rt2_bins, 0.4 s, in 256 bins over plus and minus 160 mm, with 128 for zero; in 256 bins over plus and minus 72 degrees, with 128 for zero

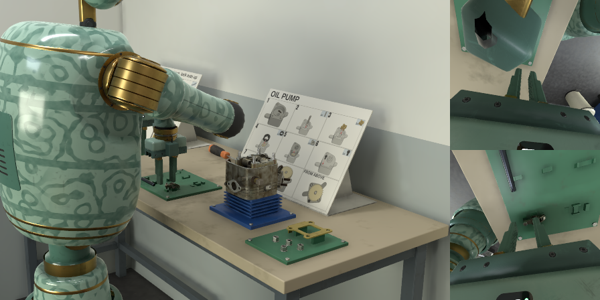R 351 131 46, 0 1 -100, 100 0 0, 31. L 343 279 100, -1 2 -100, -100 0 1, 15. Base. Camera -551 -1404 606, 57 78 -26, 81 -58 1

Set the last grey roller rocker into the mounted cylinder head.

0 128 128 123 128 128 128 184 128 128 128 128 128 128 220 128 128 128
